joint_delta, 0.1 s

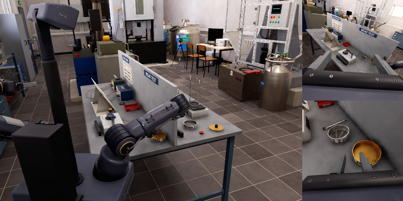R joints 42 62 34 109 5 -40 119, 595 -232 92, 83 9 -56, 11 -99 0, 35. L joints 19 -58 -25 123 37 65 110, 216 324 544, 93 -31 -18, -29 -95 12, 110. Torso joints 578. Base. Camera -737 -496 848, 92 17 -36, 17 -98 -4

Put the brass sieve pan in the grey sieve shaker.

R498502499495501503499500 B500500500
